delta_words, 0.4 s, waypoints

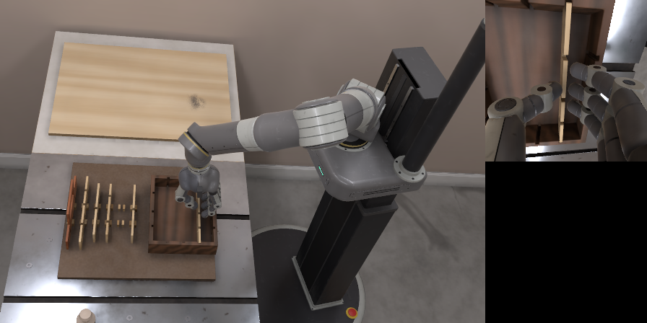R 99 1436 1032, 12 99 1, 99 -12 7, 8, tips 0 -18 175, 30 14 178, 0 13 178, -30 13 178. Base. Camera 2384, 12 76 64, 99 -16 0

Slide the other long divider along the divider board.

R left 40 up 21 away 6 tipnear 1 open 3t500501501i500502500m500503500r500503500 B501500500
